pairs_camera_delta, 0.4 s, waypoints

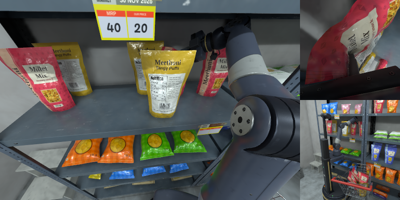R 143 -227 504, -69 2 72, -4 100 -7, 2. Base. Head 13 38. Camera 1616, 0 -79 -61

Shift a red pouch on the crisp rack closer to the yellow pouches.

position x=+0 y=-8 z=+0 rotation rx=+2.5 ry=-1.1 rz=+0.0 grip=-2 | base forward=+0 left=+0 turn_left=+0.0 | head pan=-0.1 tilt=+0.0
